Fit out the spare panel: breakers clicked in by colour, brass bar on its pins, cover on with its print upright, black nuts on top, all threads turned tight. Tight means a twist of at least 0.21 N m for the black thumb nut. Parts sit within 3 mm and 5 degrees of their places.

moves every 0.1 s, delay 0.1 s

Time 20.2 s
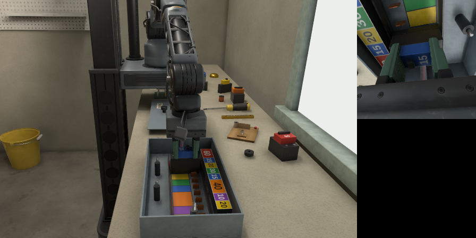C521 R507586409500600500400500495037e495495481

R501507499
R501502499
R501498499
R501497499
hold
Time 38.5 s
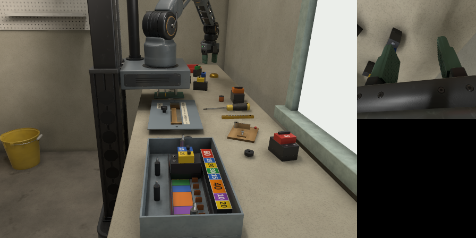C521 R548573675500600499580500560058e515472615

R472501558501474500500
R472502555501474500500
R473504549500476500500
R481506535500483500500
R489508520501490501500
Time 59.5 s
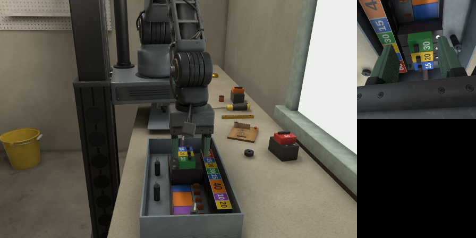C521 R511575397500600500401500485058e497462453

R534494535500473500500
R537500540500471500500
R537500542500470500500
R536500545501470500500
R535500547501470500500
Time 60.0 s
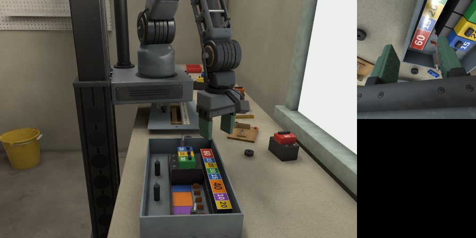C521 R530573418500600500422500438058e507455464

R534500549500470500500
R533500551500470500500
R532500553500470500500
R530500555501470500500
R529501557501470500500
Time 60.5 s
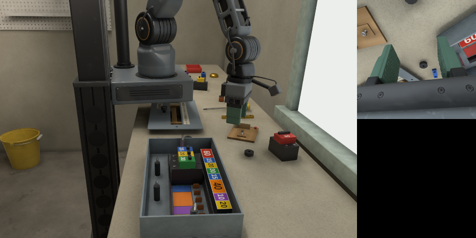C521 R548573445499600499466499406058e516451477

R527500558501470499500
R526500560501470499500
R524500561500471500500
R522500563500471500500
R521500565501470500500
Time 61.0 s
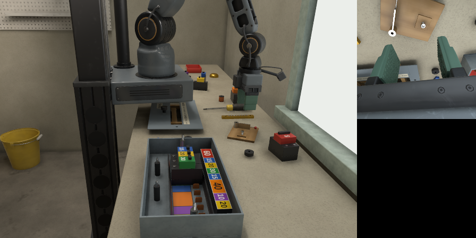C521 R561573476500600499520499402058e523449493

R518500566501470500500
R516500566501470500500
R514500568501470500500
R512500569501470500500
R510500569501470500500
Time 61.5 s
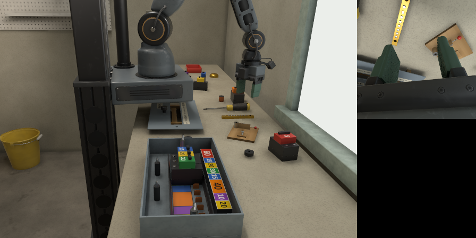C521 R569573511499600499568500427058e527449511

R507500570501470500500
R504500570501471500500
R502500570501471499500
R500500570501470500500
R497500571501470500500
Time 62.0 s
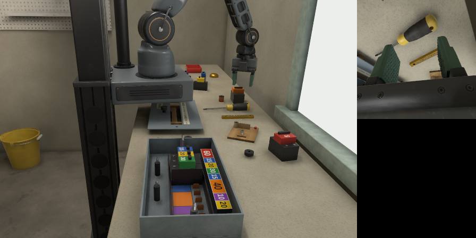C521 R571573547500600499596500473058e527452530

R494500571501470500500
R492500570501470500500
R490500569500470500500
R487500568500470500500
R484500567501470500500
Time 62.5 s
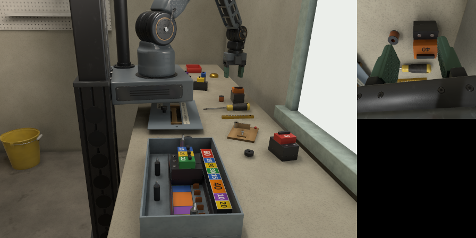C521 R567573584500600499596500528058e524459548

R482500566501470500500
R480500565501471500500
R478500564500471500500
R476500562500470500500
R474500561501470501500
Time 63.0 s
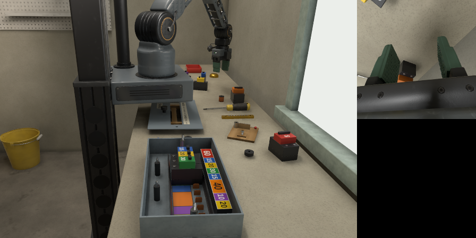C521 R556573617500600499568500574058e519469564

R471500559501470501500
R469500556501470500500
R469502551501472500500
R471505545500475500500
R479507532500482500500
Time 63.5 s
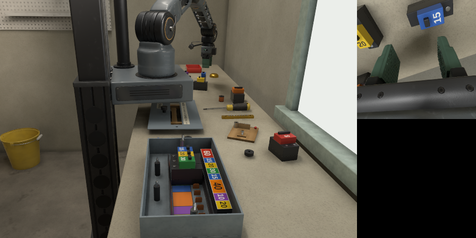C521 R541574646500600499522501598058e511483577

R488506518501489500500
R496503506
hold
hold
R501506500500501500500
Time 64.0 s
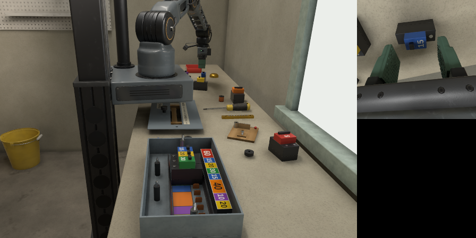C521 R538576650500600500512500599058e509487580

R501512499500502500500
R501522498500504500500
R501528498500505500460
R501526499500504500460
R501517499500502500460
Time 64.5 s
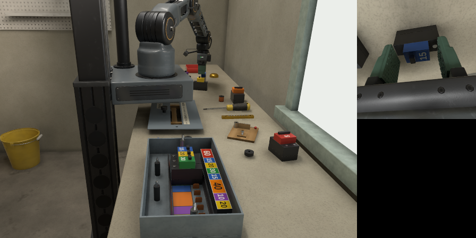C521 R538587650500600500518500598058e510494581

R500507499
R500502499500501500460
R500500500500501500460
hold
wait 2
R500491500
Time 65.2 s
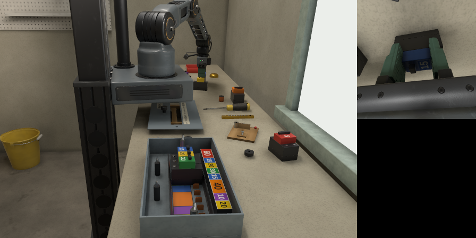C521 R538589649500600500520500598037e511495582

R500480500
R500462500
R501451498500501500500
R505453489500505500500
R511465478500512500500
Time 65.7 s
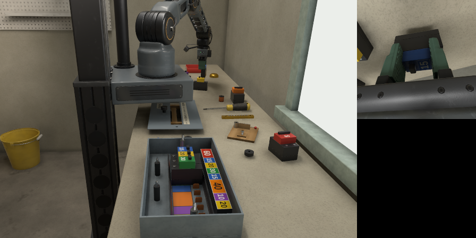C521 R538572649500600500521500598037e510482577

R518481464500520500500
R523493452500526500500
R525499445499528501500
R524499443499529501500
R523500441500530500500
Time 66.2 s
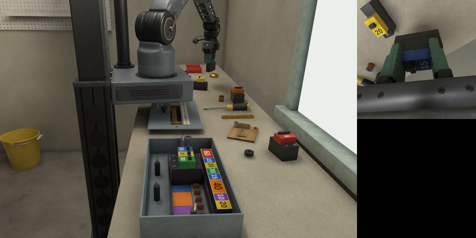C521 R549565626499600500558500581037e514466564

R521500439500530499500
R519500437499530500500
R518500437499529500500
R516500436499529500500
R514500434500530500500
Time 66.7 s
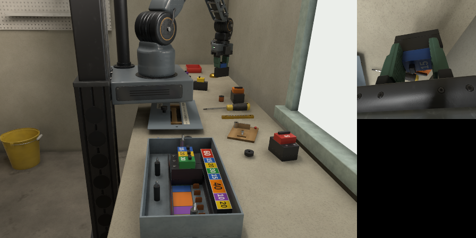C521 R558565594500600500592500539037e518454548

R512500433500530500500
R510500432499530500500
R508500432499529500500
R507500432499529500500
R505499431499529500500
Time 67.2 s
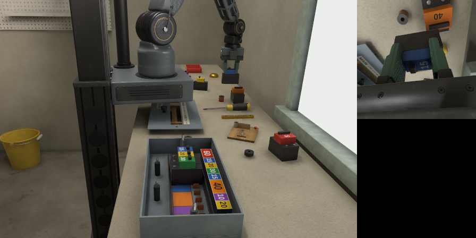C521 R563565558500600501599500486037e519447531

R503500431499530500500
R500500430499530500500
R498500430499530500500
R496500430499529500500
R494500430499529500500
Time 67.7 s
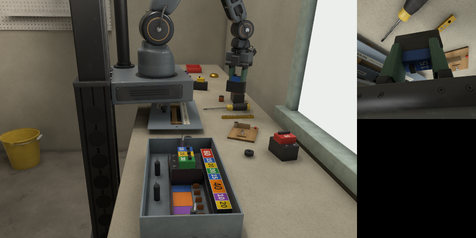C521 R563565522500600500577500436037e517443514

R493499431500529500500
R491499431500530500500
R488500432499530500500
R487500432499530501500
R485500433499529501500
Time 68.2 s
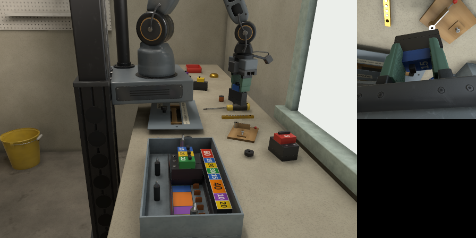C521 R557565486500600501533501406037e514443499

R483500433499529500500
R481499434499529500500
R480499436499530501500
R479500437499530501500
R477500438499530500500
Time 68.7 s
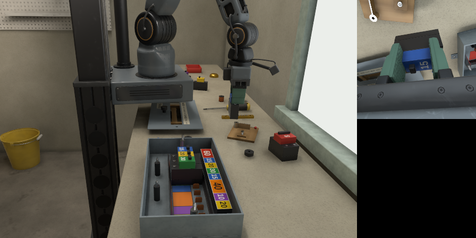C521 R546565453500600501479500402037e510445484

R475499439499529500500
R474499440500529501500
R473500442500530501500
R472500444499530500500
R470499446499530500500
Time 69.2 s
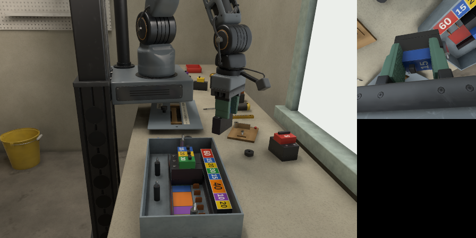C521 R532565423500600501431501427037e504451469

R469499447499529500500
R469500449500529500500
R469500451500529501500
R470500455500528501500
R472499461499526500500
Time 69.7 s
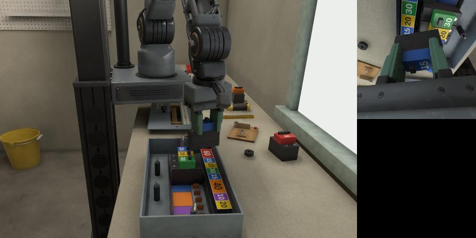C521 R515565397500600501404500472037e497459456

R480499473499519500500
R489499485500510500500
R496500493500504500500
hold
hold
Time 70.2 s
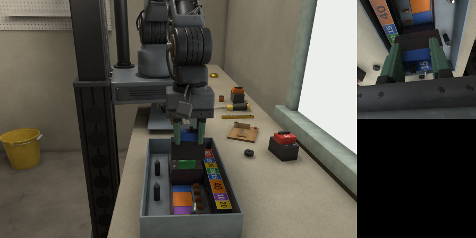C521 R507565387500600500400500496037e494463452

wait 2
R501499500
R502500500
R501507500
R500516500
R500528500
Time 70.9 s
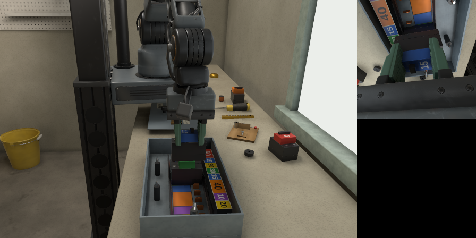C521 R508567387500600500400500496037e495464451

R500536500
R500532502
R500522503
R500513503
R500510501
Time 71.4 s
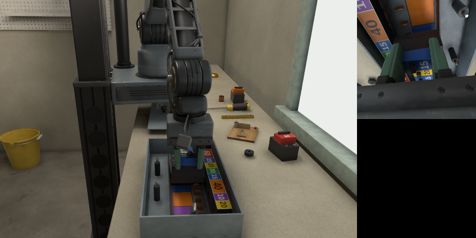C521 R508582387500600500400500496037e496472446

R500511500
R500513500
R500513500
R500512500
R500514501
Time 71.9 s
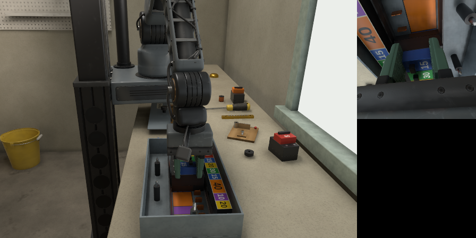C521 R508586387500600500400500496037e496475444

hold
R500511501
R500507501
R500502501
R500498501
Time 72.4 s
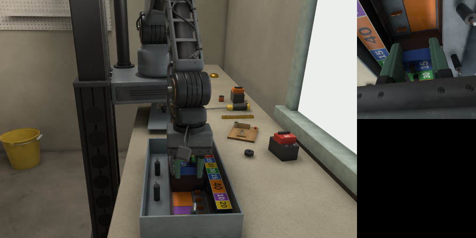C521 R508586387500600500400500496037e496474444

R500497501
hold
hold
R500497501500500500514
hold
hold
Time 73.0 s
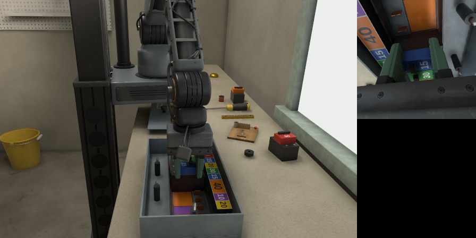C521 R508586388500600500400500496042e496474445

hold
hold
hold
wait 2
R501488500500499500507
R502476502500497500500
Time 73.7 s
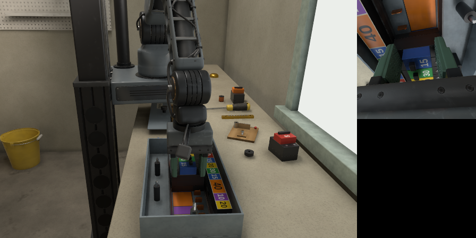C521 R508585388500600500400500496051e496473445

R509469511500490500500
R516472523500481500500
R525482534500471500500
R530494543500463501500
R532500547500460501500
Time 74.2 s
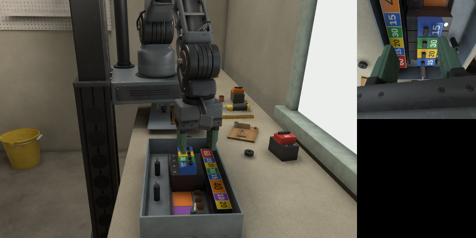C521 R516573398500600500407500463058e500460456

R532500549500459500500
R530500550501460500500
R530501551501460500500
R529501552501460500500
R528500553501459500500
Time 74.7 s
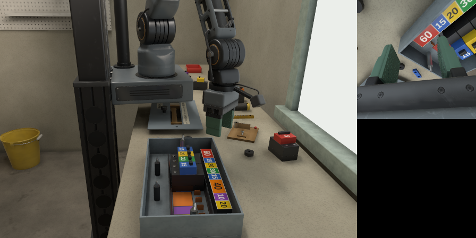C521 R533573424499600500456499410058e509453468

R527500553501459500500
R527500554500460499500
R525500555500460499500
R524500555501460500500
R523500555501460500500
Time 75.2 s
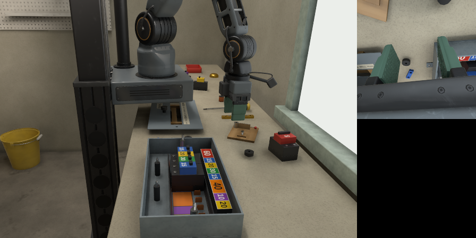C521 R547573453500600499529499404058e516449483

R522501556501460500500
R521501557501459500500
R520500557501459500500
R519500558501460500500
R518500558501460499500
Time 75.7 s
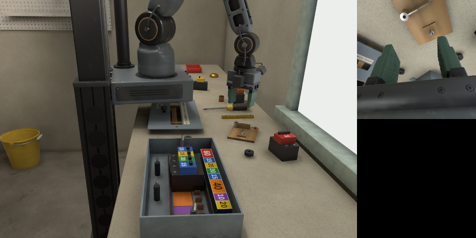C521 R558573482499600500586501449058e522447498

R516500558501460499500
R515500558500460500500
R514500558500459500500
R513500558501459500500
R512500557501460500500
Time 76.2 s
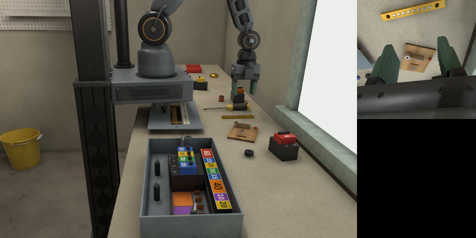C521 R566573512500600499598500521058e526448513

R511500557501460500500
R510500557501460500500
R509500557501460500500
R508500556501460500500
R507501555501460500500
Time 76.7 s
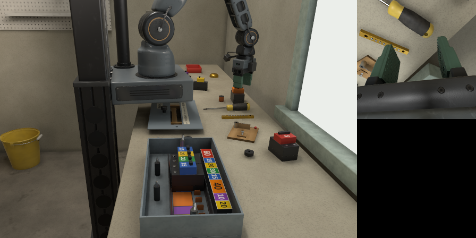C521 R571573542500600500559500581058e528452528

R505503552500461500500
R504505547500465500500
R503506534501475500500
R502506519501486500500
R502504508501494500500
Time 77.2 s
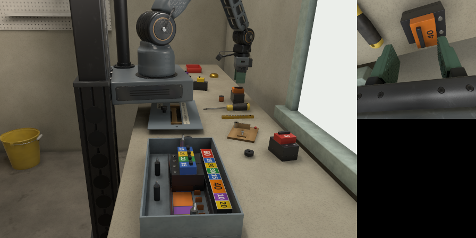C521 R573575564500600500503500600058e529457539

hold
hold
hold
R500505500
R500511500
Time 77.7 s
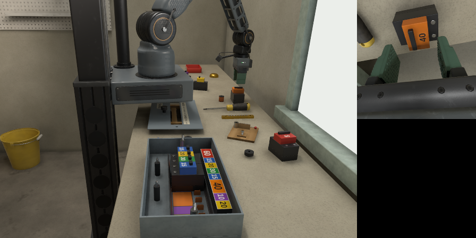C521 R573577566500600500501500600058e530458540

R500521501
R499527501500501500460
R499524501500501500460
R500516500500501500460
R500507500
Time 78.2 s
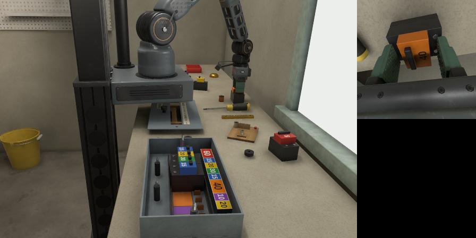C521 R573587566500600500502500600048e535465543

R500502500500500500460
R500500500500500500460
hold
hold
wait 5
R500491500
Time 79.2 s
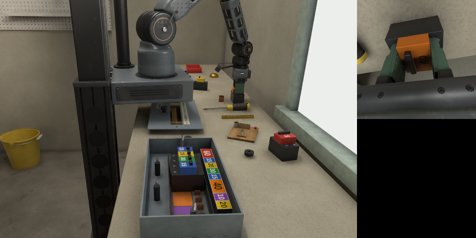C521 R573588566500600500502500600037e535465543

R500479500
R500461500
R499450497500502500500
R498454487500509500500
R497466475500517500500
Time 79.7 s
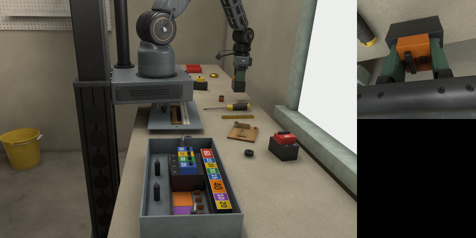C521 R573569564500600500507500600037e526454537

R495483460500528500500
R493494450500536500500
R491499444500540500500
R491500443499540500500
R490500442499540500500
